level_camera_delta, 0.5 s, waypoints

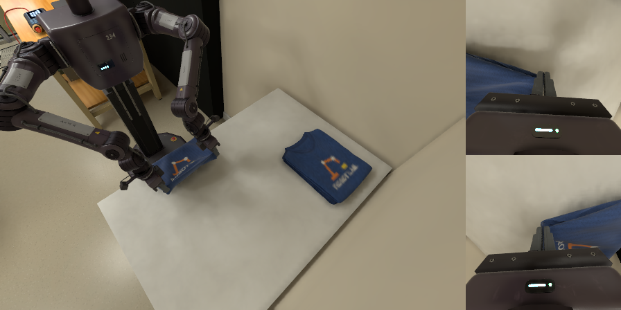R -277 837 368, 33 94 -9, -63 29 72, 3. L -76 836 544, 35 93 -8, 63 -29 -72, 2. Base. Camera 942, 0 84 54, 100 0 0

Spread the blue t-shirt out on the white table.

R528534468494500494497 L529535470492500496498 B500500500
